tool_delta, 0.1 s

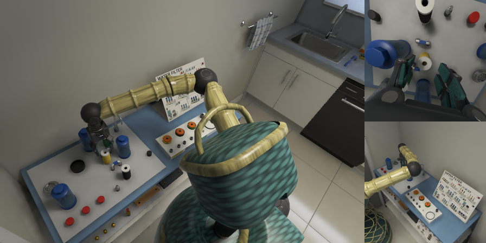R -285 842 567, 1 100 0, -77 0 -64, 57. Camera 986, 8 73 67, 99 -11 0

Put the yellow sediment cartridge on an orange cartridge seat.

R500499505
